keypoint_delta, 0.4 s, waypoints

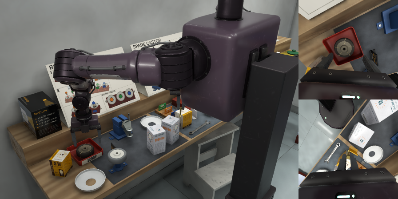R 146 656 1155, 0 100 1, -100 0 5, 12. L -278 732 985, 0 100 0, 98 0 20, 95. Base. Camera 810, 0 47 88, 100 1 0

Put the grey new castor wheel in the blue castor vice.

R500500499489499502512499501 L631468422499500507503501492 B500500500
